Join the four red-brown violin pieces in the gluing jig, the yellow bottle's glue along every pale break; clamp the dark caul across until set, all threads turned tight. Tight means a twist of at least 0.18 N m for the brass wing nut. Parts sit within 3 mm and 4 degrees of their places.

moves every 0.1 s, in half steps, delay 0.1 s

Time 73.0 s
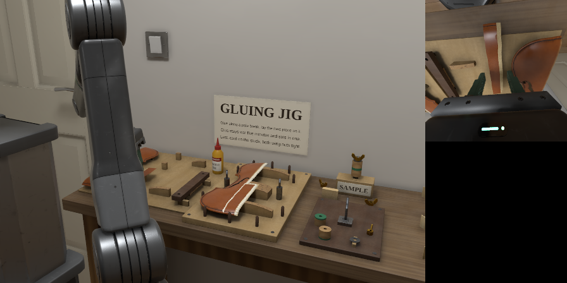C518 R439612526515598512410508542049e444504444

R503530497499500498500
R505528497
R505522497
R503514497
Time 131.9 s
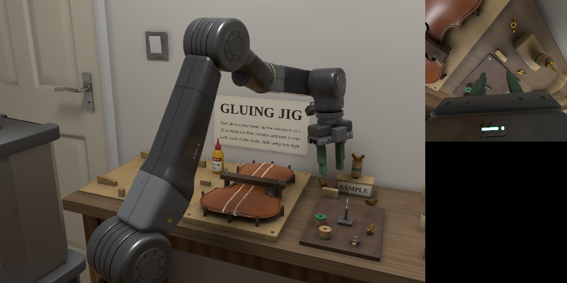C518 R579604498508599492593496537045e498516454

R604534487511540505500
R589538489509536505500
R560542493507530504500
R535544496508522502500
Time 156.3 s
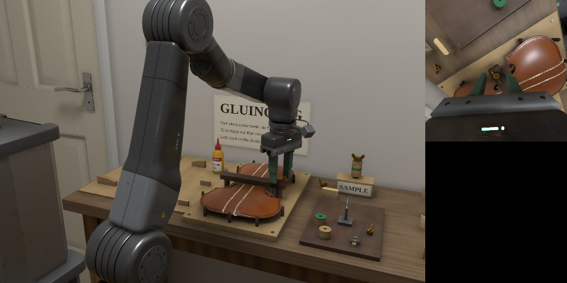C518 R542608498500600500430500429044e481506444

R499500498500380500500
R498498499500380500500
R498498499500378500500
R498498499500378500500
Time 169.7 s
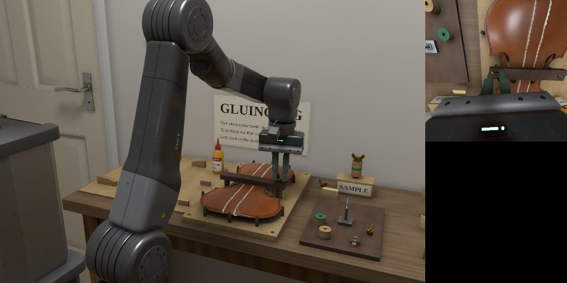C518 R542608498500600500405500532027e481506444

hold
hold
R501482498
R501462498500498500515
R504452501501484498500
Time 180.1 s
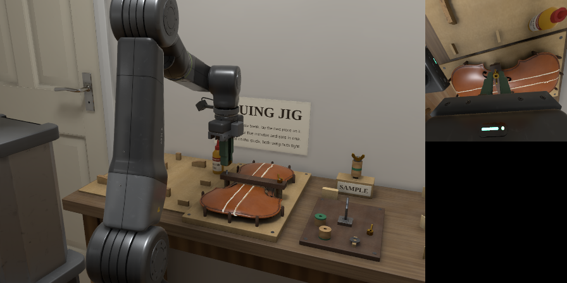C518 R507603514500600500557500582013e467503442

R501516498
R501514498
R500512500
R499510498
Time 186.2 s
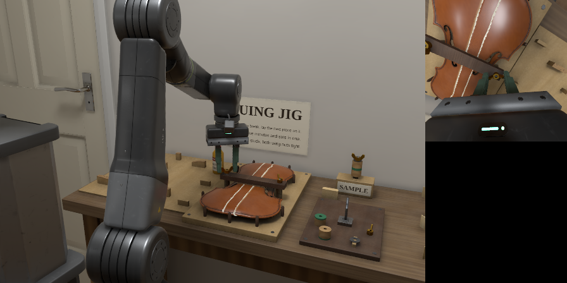C518 R507608514500600500400500499034e467504444

hold
hold
hold
R501498498500492500500
R501498498500450500500
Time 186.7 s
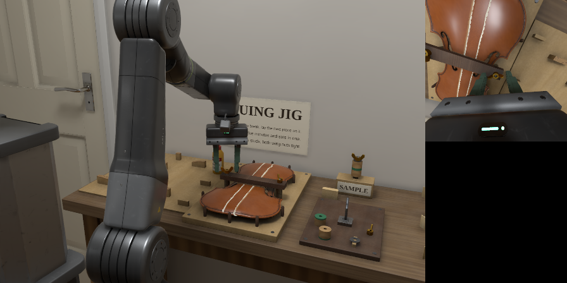C518 R507608514500600500400500500044e467504444

R499498498500406500500
R499500498502384501500
R501500498502380501500
R501498498500378500500
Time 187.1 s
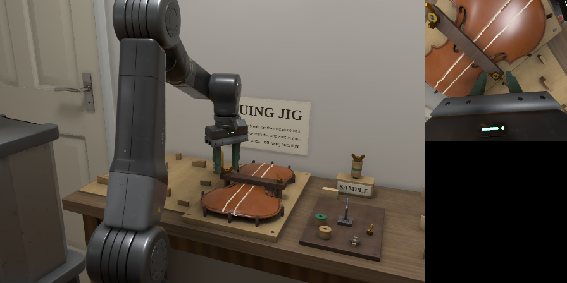C518 R507608514500600500415500447044e467503444

R500498500500378500500
R498500499500378500500
R501500498500378500500
R501498498500378500500
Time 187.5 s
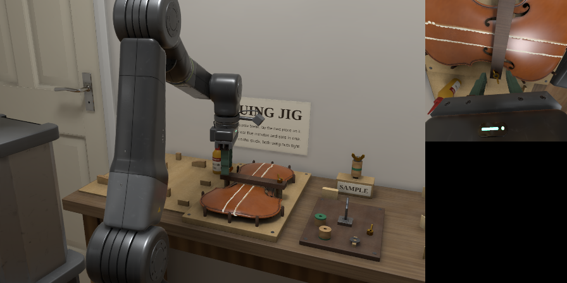C518 R507608514500600500489500401044e467504444

R501498498500380500500
R499498498500380500500
R499500498500378500500
R499500498502378501500
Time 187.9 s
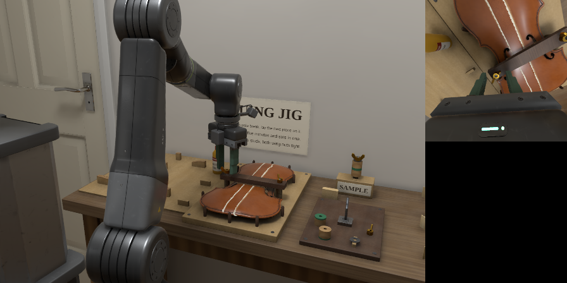C518 R507608514500600500571500429044e467504444

R501500498502386501460
R501498498500428500460
R500498500501474498460
R498498499501496498465
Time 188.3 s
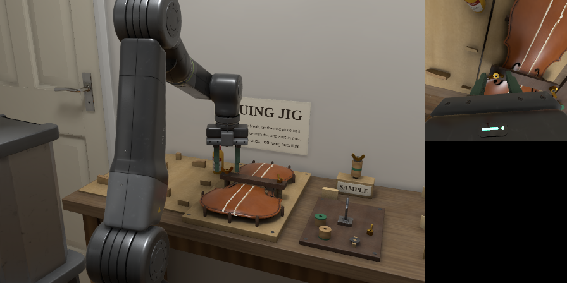C518 R507608514499600500600501497035e468504444

R498498499500508500500
R498498499500550500500
R498498499500596500500
R500498500500618500500
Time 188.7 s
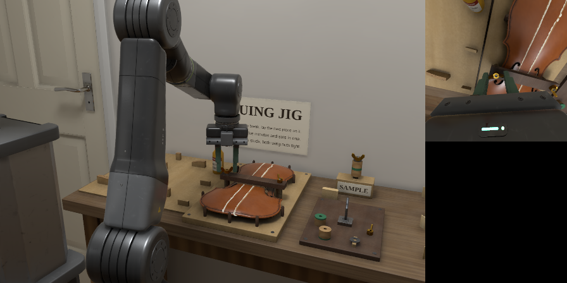C518 R507608514500600500599500484034e467504444

R500498500500622500500
R501498498500622500500
R501498498500620500500
R501498498500620500500
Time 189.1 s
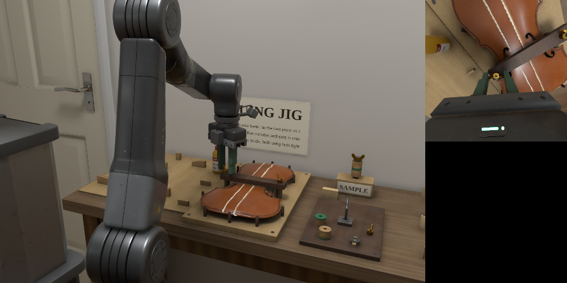C518 R507608514500600500551500414034e467504444

R501498498500622500500
R501498498500622500500
R501498498500622500500
R501498498500622500500
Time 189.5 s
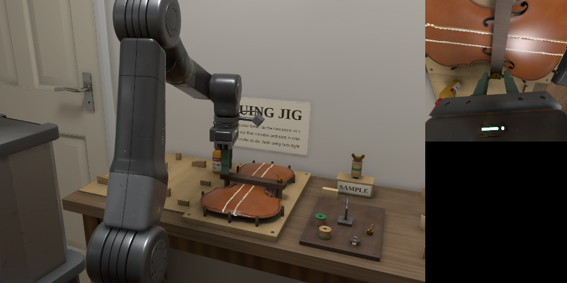C518 R507608514500600500454500411034e467504444

R499498498500622500500
R499498498500622500500
R499498496499614502500
R499498496499572502500
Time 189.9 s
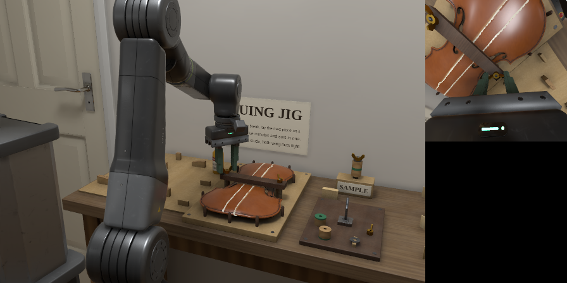C518 R507608514500600501405500470034e467503444

hold
R499498496498504499500
hold
hold
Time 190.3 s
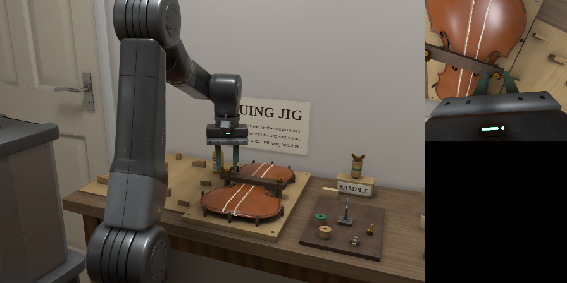C518 R507608514500600500400500501034e467503444

R499498496500500500510
hold
hold
R499498498
R500498500500490500500
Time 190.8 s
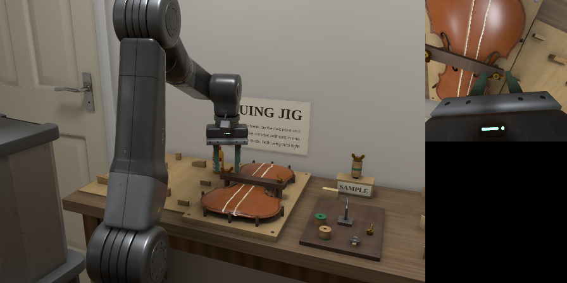C518 R507608514500600500400500502044e467503444

R500500500500450500500
R499500498500404500500
R499500498500382500500
R499498498500380500500
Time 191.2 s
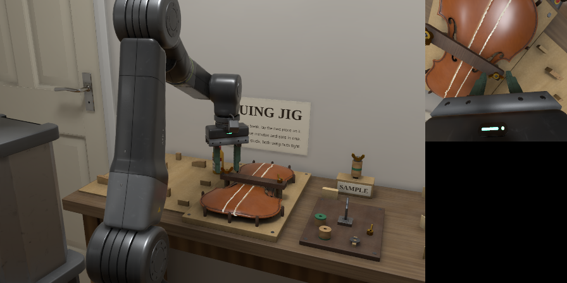C518 R507608514500600500410500456044e467503444

R500498500500380500500
R500498500500378500500
R501498498500378500500
R499498498500378500500
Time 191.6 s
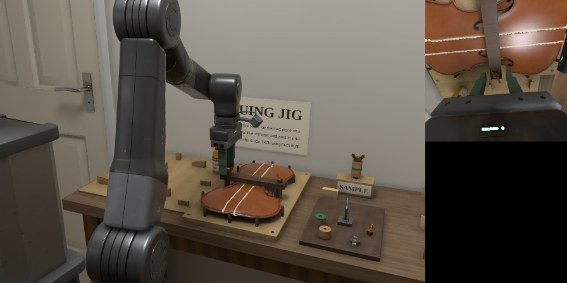C518 R507608514500600500478500402044e467504444

R499500498500378500500
R499500498500378500500
R501500498500378500500
R500498500500380500500
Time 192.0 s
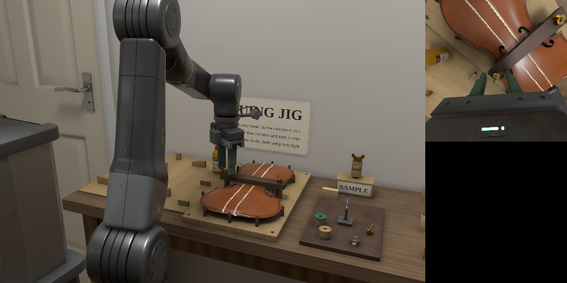C518 R507608514500600500554500416044e467504444

R500498500500380500500
R499498498500386500460
R499500498500428500460
R501500498500474500460
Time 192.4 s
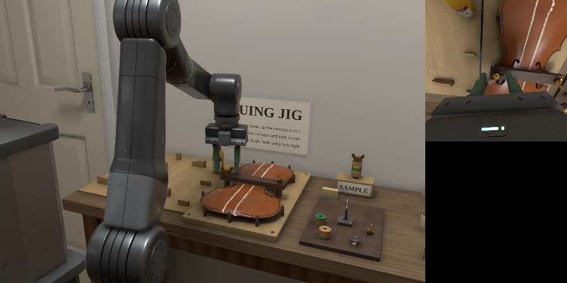C518 R507608514500600500599500487044e467504444

R498498499500496500466
R498498499500508500500
R498498499502550501500
R498500499500596500500
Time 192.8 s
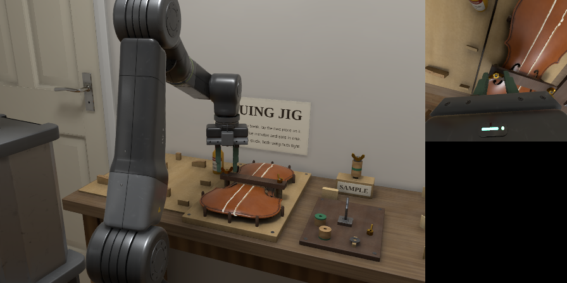C518 R507608514500600500600500497034e467504444

R498500499500618500500
R500500500500620500500
R501498498500620500500
R501498498500622500500
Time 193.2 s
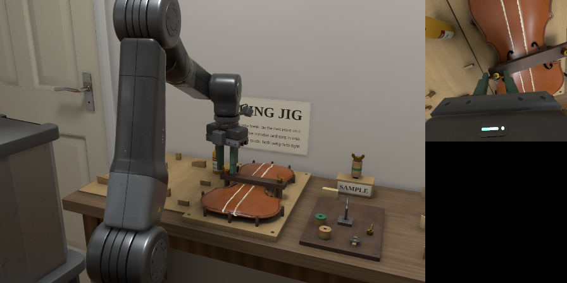C518 R507608514500600500569500427034e467504444

R501498498500622500500
R501498498500622500500
R501498498500622500500
R499498498500622500500
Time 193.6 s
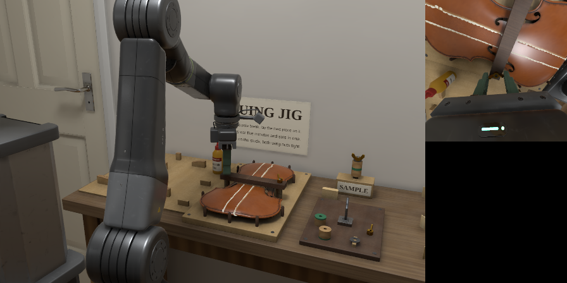C518 R507608514500600500475500403034e467504444

R499498498500622500500
R499498498500622500500
R499498498499622502500
R499498496499614502510
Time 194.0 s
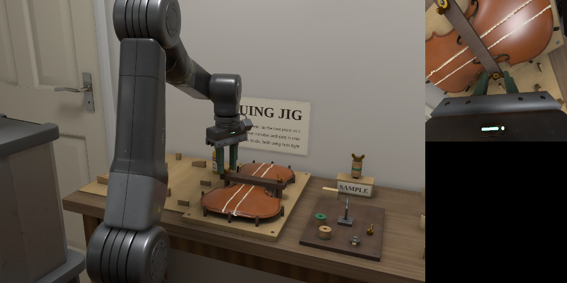C518 R507608514500600500409500459034e467504444

R499498496500572500500
hold
R499498496499504502500
hold
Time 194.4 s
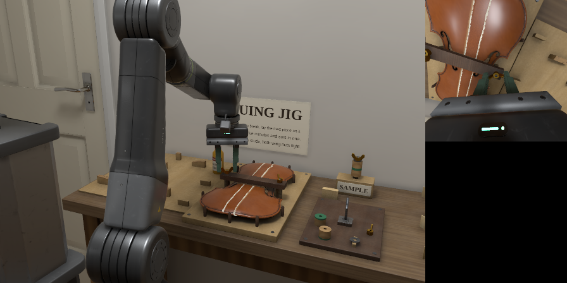C518 R507608514500600501400500501035e467503444

hold
R500500500498490499500
R500500500500450500500
R498500499500406500500
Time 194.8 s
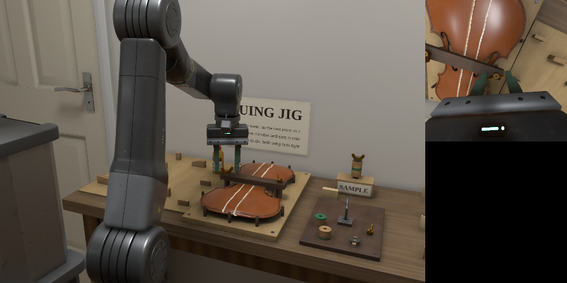C518 R507608514499600500400499499044e468504444

R499498498501384498500
R499498498501378498500
R499498498502378501500
R501498498499378502500
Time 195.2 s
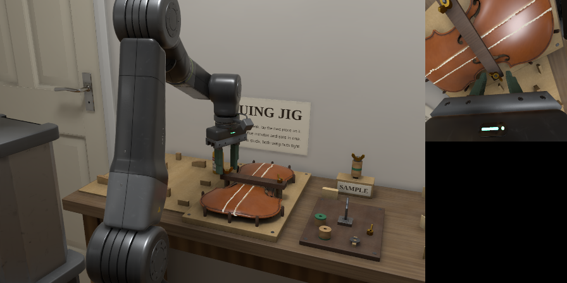C518 R507608514500600500430500429044e467504444

R501498498500378500500
R500500500500378500500
R499500498500380500500
R501500498500380500500
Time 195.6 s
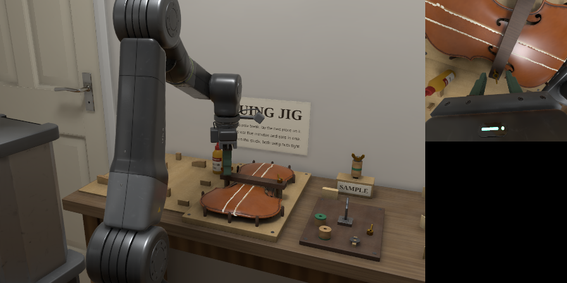C518 R507608514500600500512500401044e467504444

R501498498502378501500
R500498500502378501500
R498498499500378500500
R499500498500386500460
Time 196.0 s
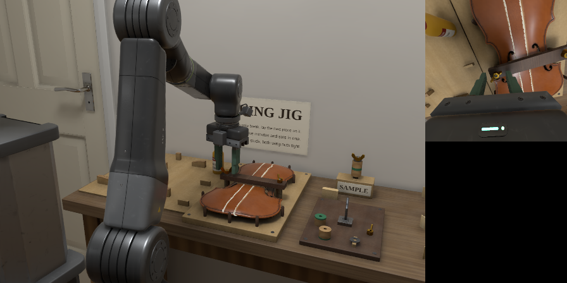C518 R507608514499600500590501457044e467504444

R501500498500428500460
R501498498500474500460
hold
hold
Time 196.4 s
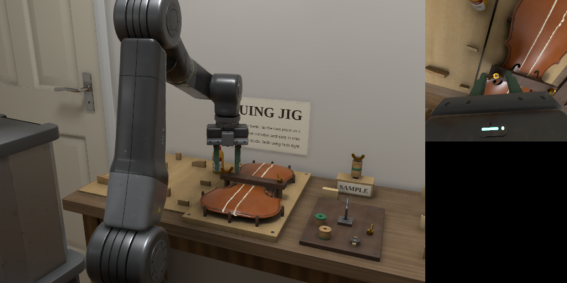C518 R507608514499600500600501499044e468504444

R499500498501500498490
R499500498501508498490
R499500498500550500490
R499500498500596500500
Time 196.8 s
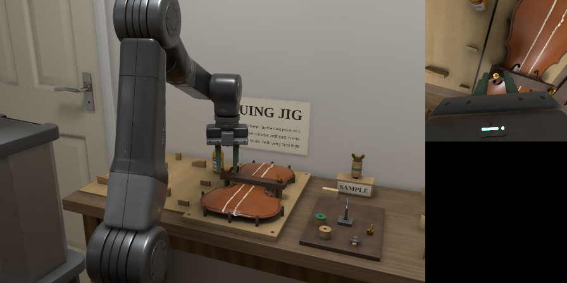C518 R507608514500600500600500497034e467504444

R499500498500618500500
R499500498500620500500
R499500498500620500500
R499498498500622500500
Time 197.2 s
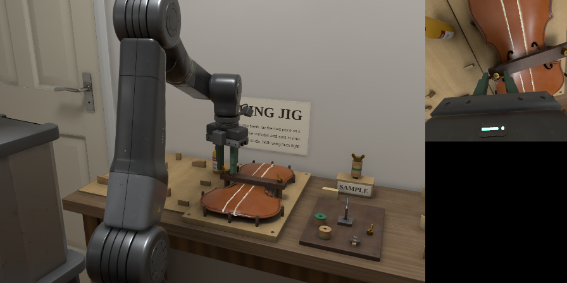C518 R507608514500600500560500420034e467503444

R499498498499622502500
R499498498499622502500
R499498498500622500500
R499498498500622500500
